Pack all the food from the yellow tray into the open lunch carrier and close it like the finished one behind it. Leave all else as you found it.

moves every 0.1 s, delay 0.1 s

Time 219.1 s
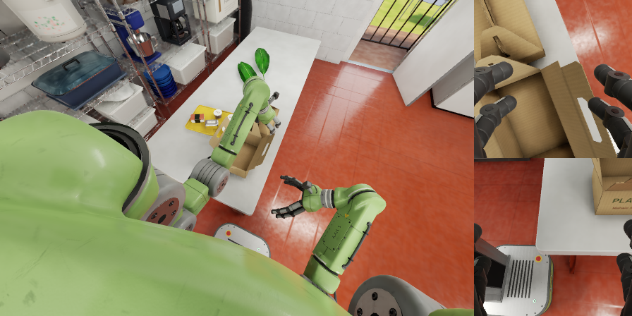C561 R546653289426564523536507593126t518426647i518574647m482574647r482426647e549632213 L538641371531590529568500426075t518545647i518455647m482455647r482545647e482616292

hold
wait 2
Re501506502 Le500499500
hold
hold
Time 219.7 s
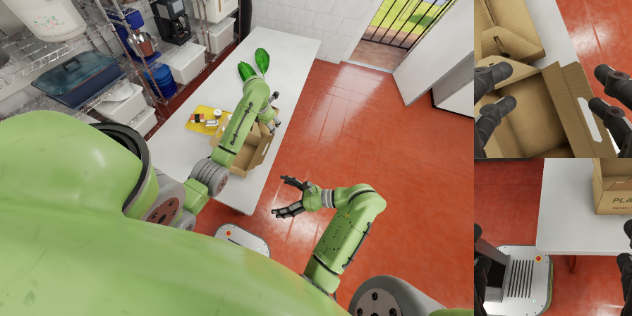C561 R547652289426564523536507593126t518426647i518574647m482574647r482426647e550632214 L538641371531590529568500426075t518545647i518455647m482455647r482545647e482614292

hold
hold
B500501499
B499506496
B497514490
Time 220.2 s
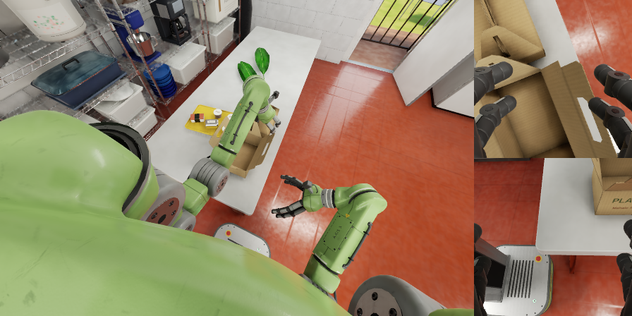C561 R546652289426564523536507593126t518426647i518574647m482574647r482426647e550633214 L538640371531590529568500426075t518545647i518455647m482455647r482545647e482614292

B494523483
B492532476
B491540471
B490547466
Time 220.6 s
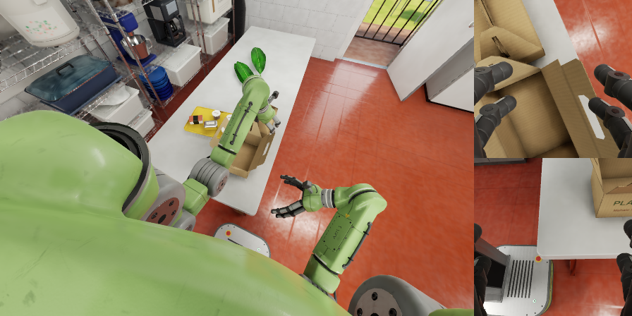C561 R545652289426563523536508593126t518426647i518574647m482574647r482426647e545633213 L536641371531591529568500426075t518545647i518455647m482455647r482545647e479614292

B489552462
B488557458
B488561455
R499500500 B488563453
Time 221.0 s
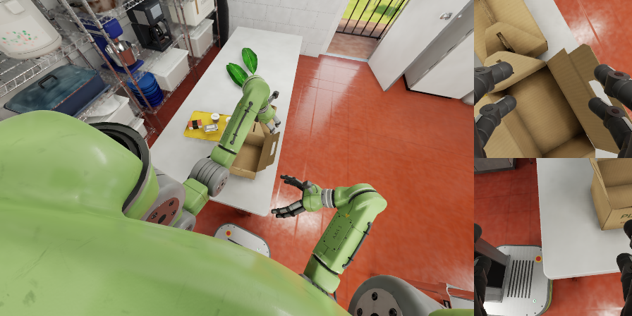C561 R546652289426564523536507593126t518426647i518574647m482574647r482426647e549633214 L537640371531590529568500426075t518545647i518455647m482455647r482545647e482614292

B487565452
B487565452
B487564453
B488561455
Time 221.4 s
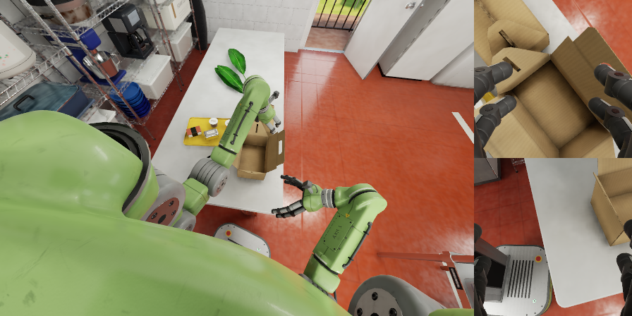C561 R547652289426564523536507593126t518426647i518574647m482574647r482426647e550633214 L538640371531590529568500426075t518545647i518455647m482455647r482545647e482614292

B488557457
B489553461
B490547465
B491540471
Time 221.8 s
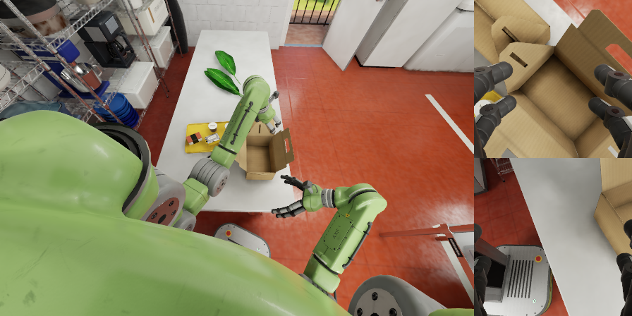C561 R547652289427564523536507593126t518426647i518574647m482574647r482426647e551633214 L538640371532590529568500426075t518545647i518455647m482455647r482545647e483614292

B493532476
B495524482
B496515488
B498507495
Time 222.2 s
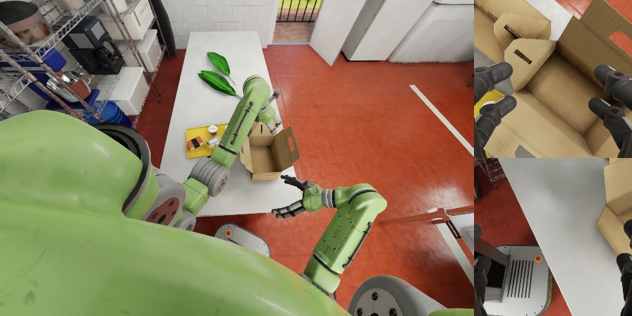C561 R547652289427564523536507593126t518426647i518574647m482574647r482426647e550633214 L538640371532590529568500426075t518545647i518455647m482455647r482545647e483614292

hold
hold
hold
hold
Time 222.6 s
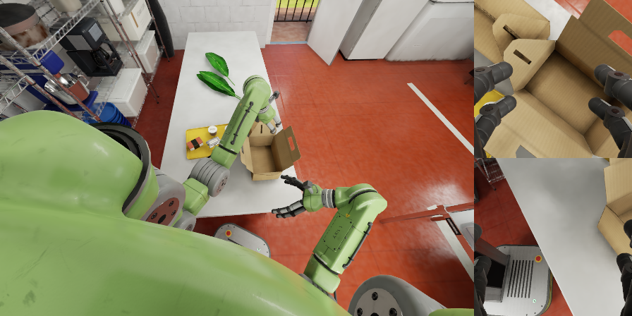C561 R547652289426564523536507593126t518426647i518574647m482574647r482426647e550633214 L538641371531590529567500426075t518545647i518455647m482455647r482545647e482614292

hold
L497511504500499500500
L496523509500498500500
L490531515500496500500
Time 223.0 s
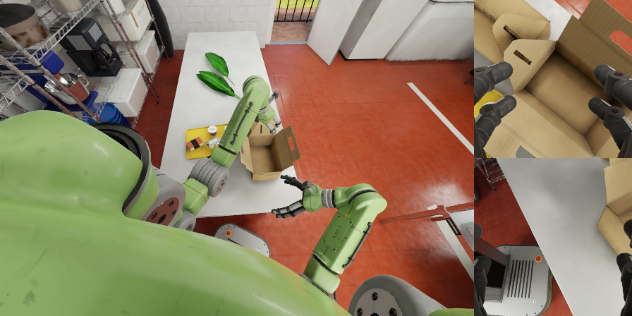C561 R547652289426564523536507593126t518426647i518574647m482574647r482426647e550633214 L537642372531591529568500427075t518545647i518455647m482455647r482545647e482615292

L482533521500495500500t500499500i500501500m500501500r500499500
L473530524500493500500t500495500i500507500m500507500r500493500
L468524526500491500500t500499500i500501500m500501500r500498500
L464519526501491500500
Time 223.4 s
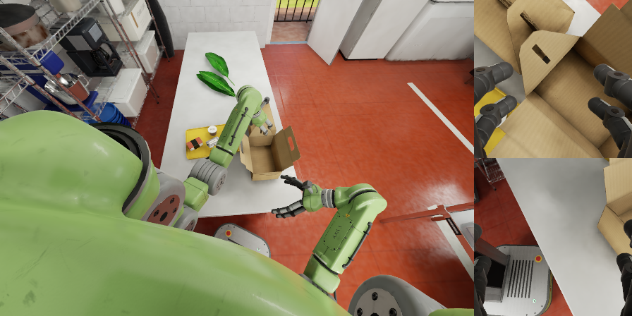C561 R546652289426564523536507593126t518426647i518574647m482574647r482426647e549633214 L530656380529591530573499432071t518544647i518456647m482456647r482544647e480619294

L462516526501491500500t500501500i500498500m500498500
L461514526500492500500
L461513527500492501500i500501500m500501500r500499500
L462513526500491501500t500499500r500499500
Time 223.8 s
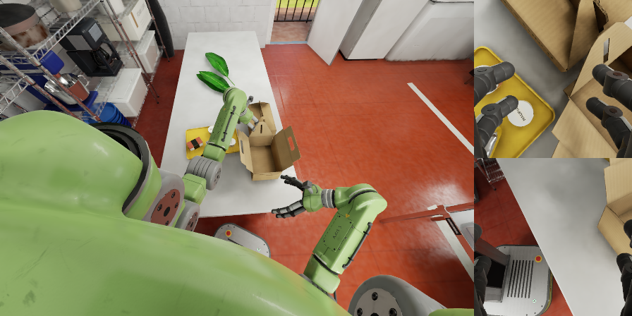C561 R547652289426564523536507593126t518426647i518574647m482574647r482426647e550633214 L514664392525591533581499442071t518544647i518457647m482457647r482543647e476620299

L462515525500491501500
L463519523501492500500t500496500i500506500m500506500r500494500
L465522520501492500500t500499500i500501500m500501500r500500499
L472524512501494501500r500501500
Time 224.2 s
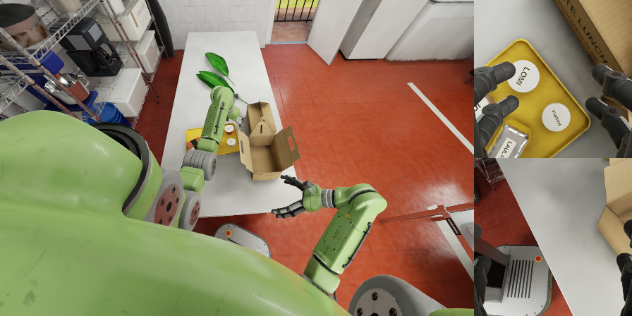C561 R546652289426564523536507593126t518426647i518574647m482574647r482426647e550633213 L498671403520591535588499452068t518542647i518458647m482458647r482541647e472619305

L482522505501496501500i500498500m500498500
L492514500
L498504499
hold
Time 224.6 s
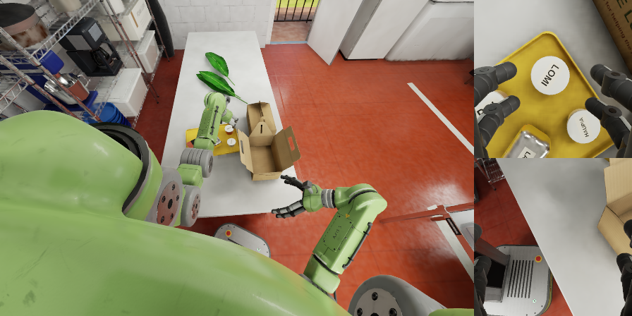C561 R547652289426564523536507593126t518426647i518574647m482574647r482426647e550633213 L489680407517591537591500458067t518542647i518459647m482459647r482542647e470620307

hold
hold
hold
L501498498
hold
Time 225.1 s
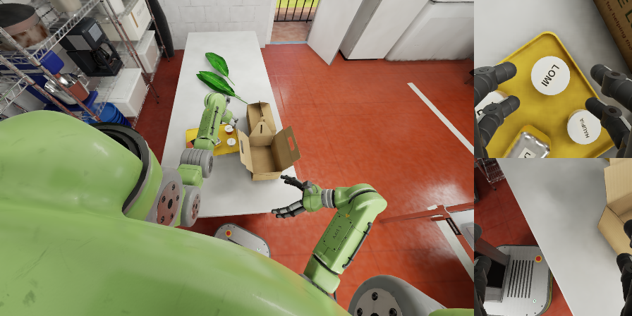C561 R547652289426564523536507593126t518426647i518574647m482574647r482426647e550633213 L489680407517591537591500458068t518542647i518458647m482458647r482542647e470621307

hold
hold
L500508501
L501517503
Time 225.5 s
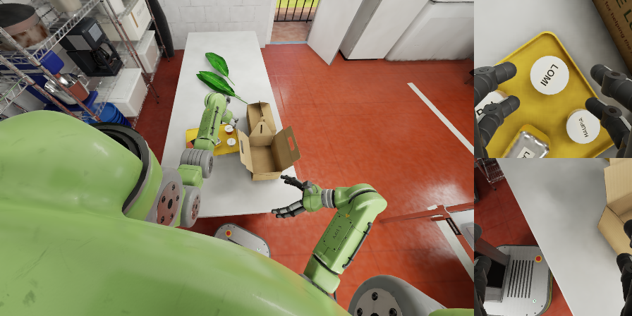C561 R547652289426564523536507593126t518426647i518574647m482574647r482426647e550633214 L490680407517591537591500458068t518542647i518458647m482458647r482542647e470621307

L501525505499500500500
L501529506t500499500i500501500m500501500r500499500
L500529504t500495500i500507500m500507500r500493500
L500526502t500498500i500502500m500502500r500498500
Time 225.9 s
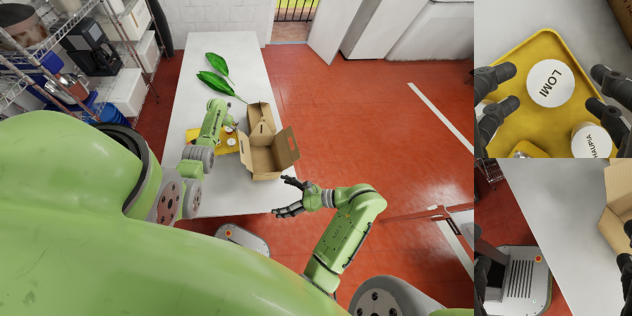C561 R547652289426564523536507593126t518426647i518574647m482574647r482426647e550633213 L490692409517592536591499458067t518541647i518459647m482459647r482541647e470621311

L500522500t500498500i500503500m500503500r500497500
L500517499t500499500i500499500m500499500r500499500
L500510499i500501500m500501500r500499500
Li500501500m500500499
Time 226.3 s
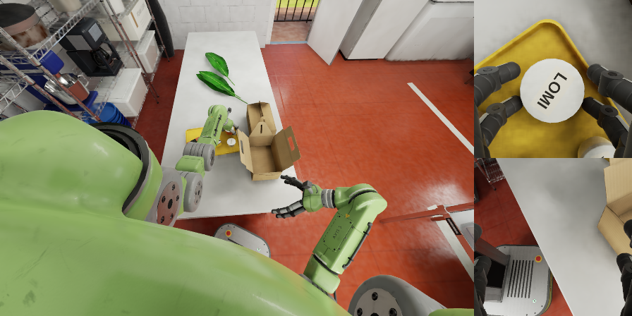C561 R546652289426564523536507593126t518426647i518574647m482574647r482426647e550633213 L490701410517592536591500458061t518538647i518462647m482462647r482538647e470621314

Li500501500m500501500
Lt500497500i500503500m500503500r500497500
Lt500492500i500508500m500508501r500491500
Lt500488500i500512500m500512500r500488500
Lt500488500i500512500m500512500r500488500
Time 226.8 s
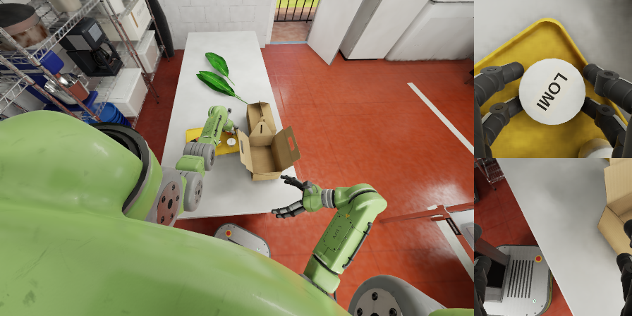C561 R546652289426564523536507593126t518426647i518574647m482574647r482426647e550633213 L490701410517592536591500458050t518533647i518467647m482467647r482533647e470621314

Lt500498499i500503499m500503499r500497499
Lt500496498i500507498m500506498r500494498
Lt500494498i500510497m500509497r500492497
Li500509498m500508498
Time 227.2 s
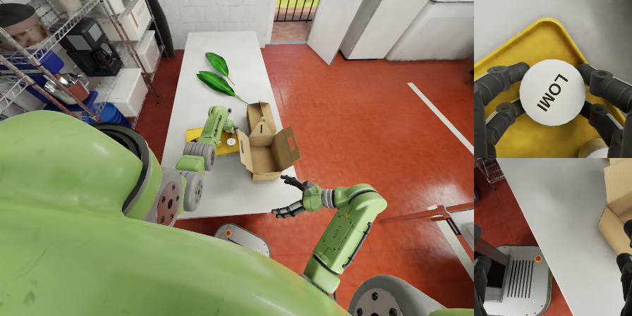C561 R546652289426564523536507593126t518426647i518574647m482574647r482426647e550633213 L490701410517592536591500458041t518528646i518472646m482472646r482527646e470621314

hold
hold
L500490499
L500480499
L500471499500501500500e499500494
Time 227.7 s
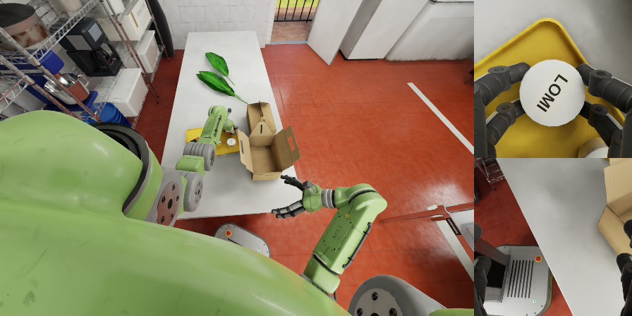C561 R546652289426564523536507593126t518426647i518574647m482574647r482426647e550633213 L490700410517592536591500458039t518527646i518472646m482473646r482527646e470621313

L501464498500502500500
L504456499500504500500
L507450499500507500500
L509448497500508500500
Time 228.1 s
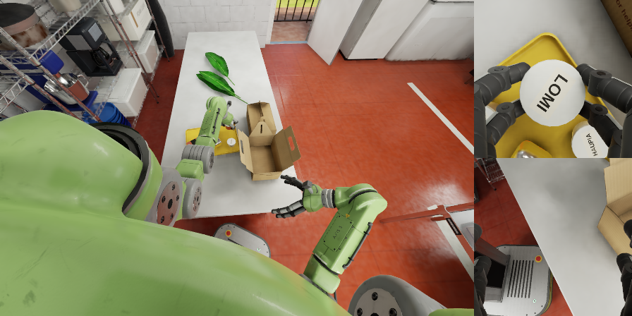C561 R546652289426564523536507593126t518426647i518574647m482574647r482426647e550633213 L491685410518591536589500455039t518527646i518472646m482473646r482527646e470620311

L512449494500509500500
L518454487500511500500
L523461479499512500500
L528472471499515500500
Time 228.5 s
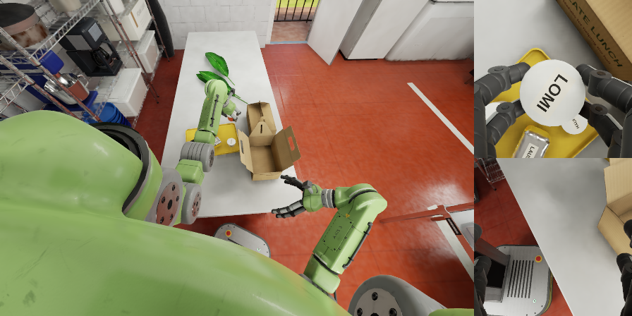C561 R547652289426564523536507593126t518426647i518574647m482574647r482426647e550633213 L496664407523591534582500443039t518527646i518472646m482473646r482527646e471615310

L532482466500517500500
L534491462500517500500
L535495461499516500500e507508482
L535499460499515499500
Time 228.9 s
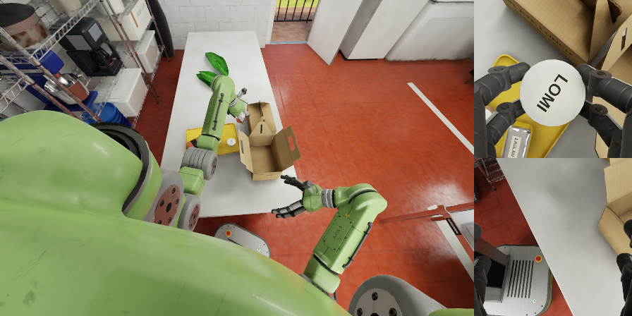C561 R546652289426564523536507593126t518426647i518574647m482574647r482426647e550633213 L507656396529591529570501429039t518527646i518472646m482473646r482527646e474615303

L535500460499515499500
L535500460499515500500
L534500460499515500500
L535500460500515499500
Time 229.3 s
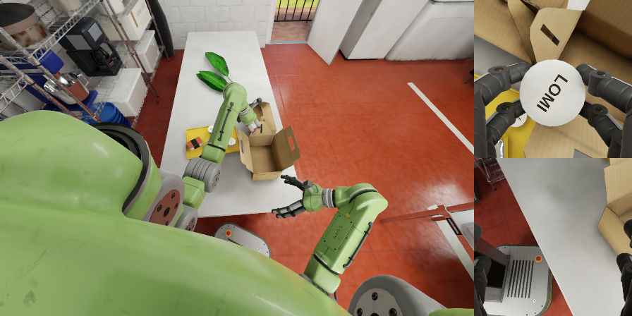C561 R546652289426564523536507593126t518426647i518574647m482574647r482426647e550633214 L524655377535591521550501414039t518527646i518472646m482473646r482527646e477618294

L534501460500515500500
L533505460499516500500
L531510462499517499500
L526520466499516499500
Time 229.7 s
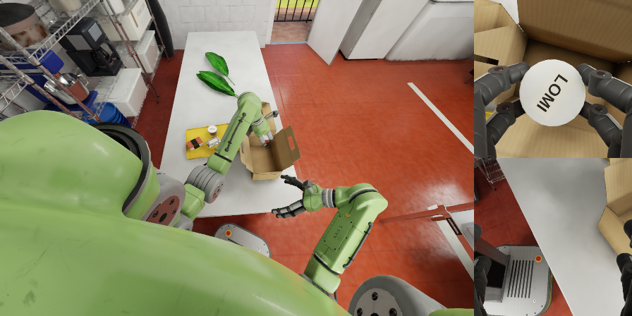C561 R546652289426564523536507593126t518426647i518574647m482574647r482426647e550633214 L539656361538592513530501405039t518527646i518472646m482473646r482527646e479619288

L520529469500513500500
L512531478500509500500
L505528487500506499500
L501517494500504499500
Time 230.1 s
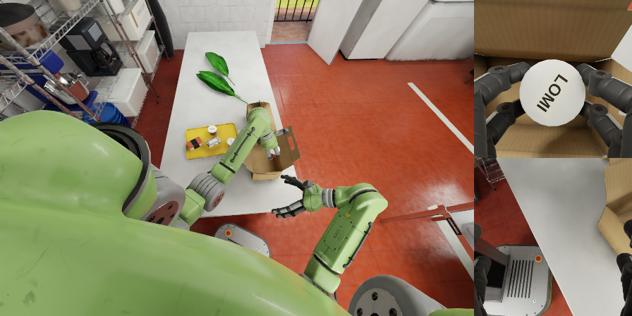C561 R546652289426564523536507593126t518426647i518574647m482574647r482426647e550633214 L548667348540592505511501401039t518527646i518472646m482473646r482527646e479623283

hold
L499499499500500500500
hold
L500500499
L501507500
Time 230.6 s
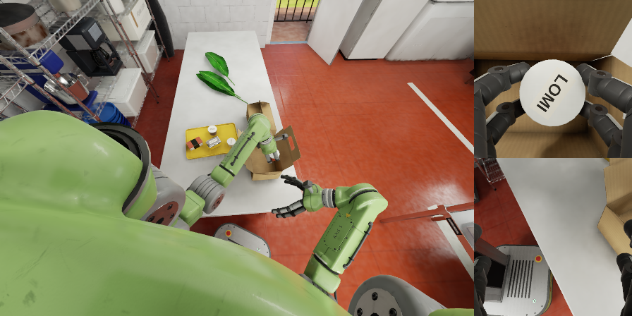C561 R546652289426564523536507593126t518426647i518574647m482574647r482426647e550633214 L548672347540591504508500400039t518527646i518472646m482473646r482527646e479625282

L501517501
L501527501499499500500
L501532501
L500537500
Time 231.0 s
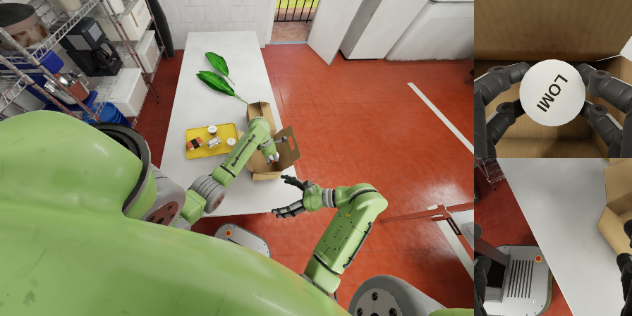C561 R547652289426564523536507593126t518426647i518574647m482574647r482426647e550633214 L549679347540591503508500400039t518527646i518472646m482473646r482527646e479626283

L500536500
L499531499
L499525499
L499520499
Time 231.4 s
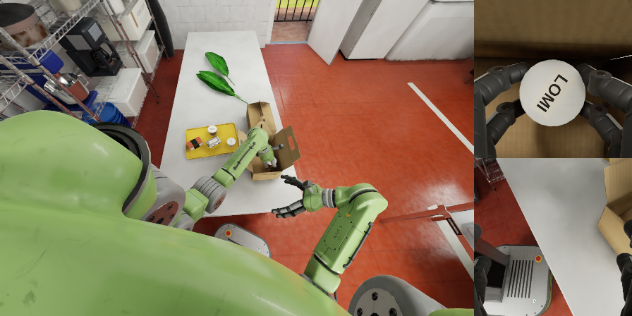C561 R546652289426564523536507593126t518426647i518574647m482574647r482426647e550633214 L549694347540591503509499400039t518527646i518472646m482473646r482527646e480630283

L499515499t500496499i500507498m500506499r500495499
L499508498t500499500i500502500m500502500r500498500
Lt500501500i500499500m500499500r500501500
Lt500501500i500499500m500499500r500501500
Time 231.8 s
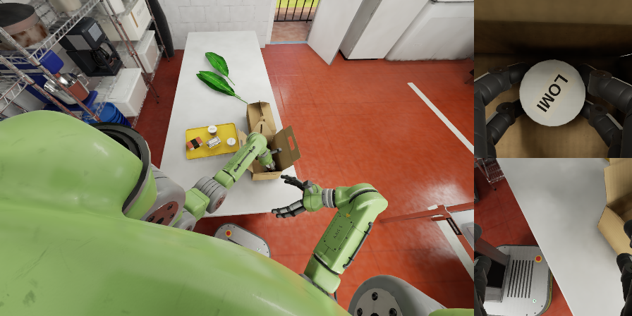C561 R546652289426564523536507593126t518426647i518574647m482574647r482426647e550633214 L549701347540591503509499400040t518528646i518472646m482472646r482527646e480631283

Lt500502500i500498500m500498500r500502500
Lt500502500i500498500m500498500r500502500
Lt500506500i500494500m500494500r500506500
Lt500506500i500494500m500494500r500507500
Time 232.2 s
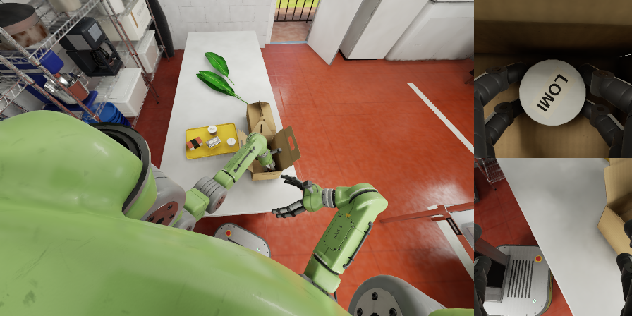C561 R546652289426564523536507593126t518426647i518574647m482574647r482426647e550633214 L549701347540591503509499400045t518530646i518469647m482470646r482529646e480631283

hold
hold
hold
Lm500499500
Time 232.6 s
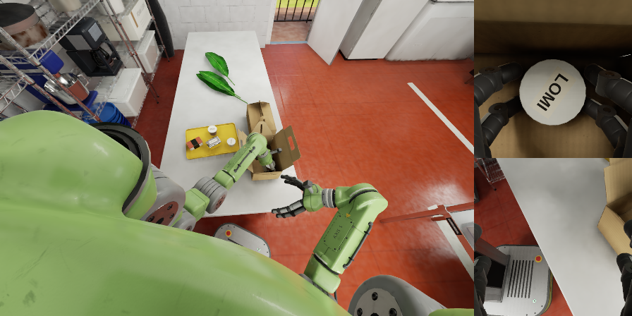C561 R546652289426564523536507593126t518426647i518574647m482574647r482426647e550633214 L549701347540591503509499400056t518536646i518464646m482465646r482535646e480631283

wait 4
L499500500
hold
hold
hold
L499491499
L499481499
L500467499e499497498
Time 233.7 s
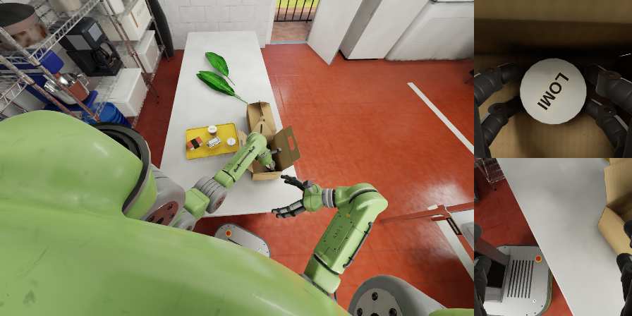C561 R546652289426564523536507593126t518426647i518574647m482574647r482426647e550633214 L549700347540591503509499400056t518536646i518464646m482464646r482536646e480631283

L499457499e499494499
L497450500e500491501
L495447502500499501500t500501500i500499500m500499500r500502500
L487448505500498502500
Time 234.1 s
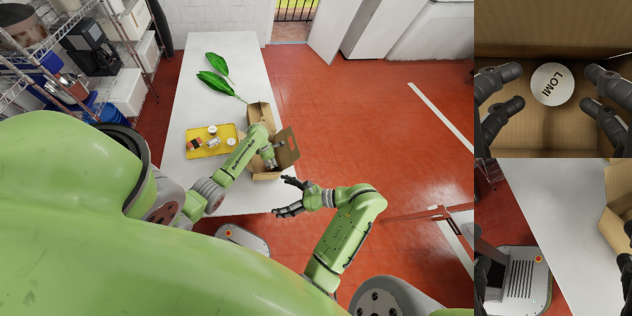C561 R546652289426564523536507593126t518426647i518574647m482574647r482426647e550633214 L549683348541591504509500400056t518536646i518464646m482464646r482536646e479629282

L480451508500496503500t500502500i500498500m500498500
L475453511500495503500
L473454512500494503500t500502500i500498500m500498500r500502500
L469457513500494503500
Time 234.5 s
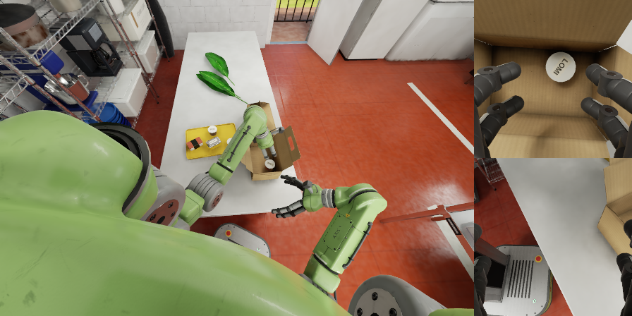C561 R546652289426564523536507593126t518426647i518574647m482574647r482426647e550633214 L541662351537593506514501401059t518538646i518462646m482463646r482537646e478623283

L465461514501494504500t500502500i500498500m500498500r500502500
L461468516501493505500
L457474518501492505500t500502500i500497500m500497500r500503500
L453482520501491505500t500502500i500498500
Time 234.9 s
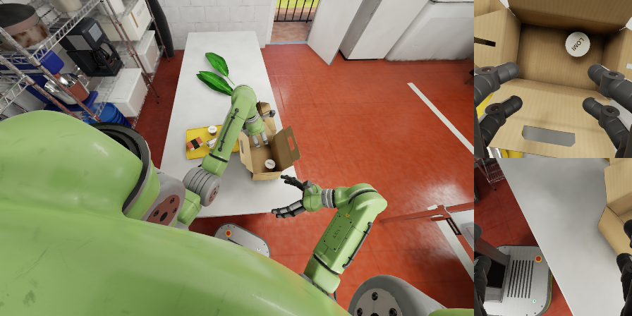C561 R547652289426564523536507593126t518426647i518574647m482574647r482426647e550633214 L527646357532594511523503403063t518540646i518461646m482461646r482539646e476616286

L452489520501490505500t500502500i500497500m500497500r500503500e492494508
L452497521501490506500t500502500e492499508
L452503521501490506500t500503500i500498500m500498500r500502500e492501508
Re500499500 L453510520502490506500i500498500m500498500r500502500e492506507
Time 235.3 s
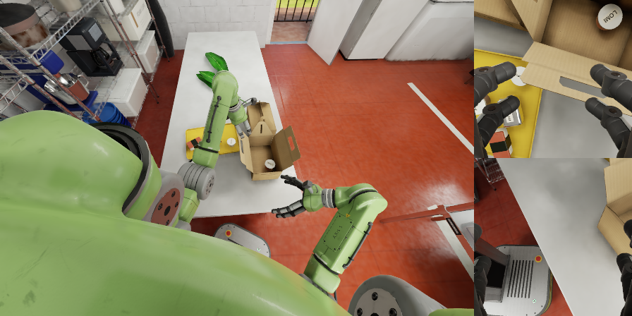C561 R547652289426564523536507593126t518426647i518574647m482574647r482426647e550633214 L506641366523596516536507407068t518542646i518458646m482458646r482542646e472612289

Re500498500 L455516519502490506500t500502500i500498500m500498500r500503500e492510506
L458524517502492505500i500498500m500498500
L462531516502493504500t500502500i500498500m500498500
L467538514501494504500
